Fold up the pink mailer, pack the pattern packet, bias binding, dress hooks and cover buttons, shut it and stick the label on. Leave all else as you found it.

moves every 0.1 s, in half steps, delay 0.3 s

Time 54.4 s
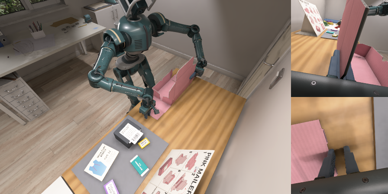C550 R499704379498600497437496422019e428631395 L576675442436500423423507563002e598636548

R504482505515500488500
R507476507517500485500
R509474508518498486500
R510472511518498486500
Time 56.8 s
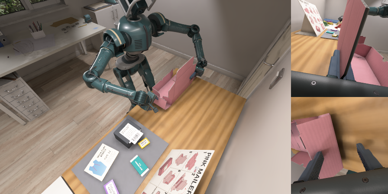C550 R512687395538580547450560438076e421634397 L576675443436500423423507564002e598636548

R530492538513500491500e513508499
R532492539509500494500e513508499
R533492542505500496500
R534494543504500498500
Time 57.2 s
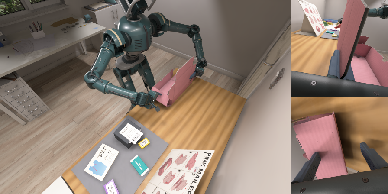C550 R518686402545570555456571446085e423636397 L576675442436500423423507564002e598636548

R533496542501500498491
R533498542
R531498541496500502490
R522504528486500508500
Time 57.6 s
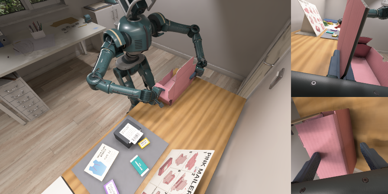C550 R525684411547567558458575448085e426638396 L576675442436500423423507564002e598636548

R509508513473500513494
R502510504466500516500
R501510503463502517496
R501512503463504517500e528468494
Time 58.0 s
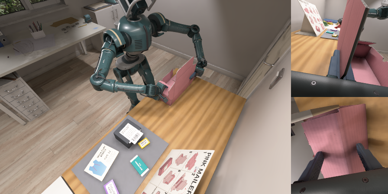C550 R530684418545572553455569443067e431637395 L576675442436500423423507564002e598636548

R502512501463504514496
R500512500464504513500
R500512500464504513497
R499514497463504514500
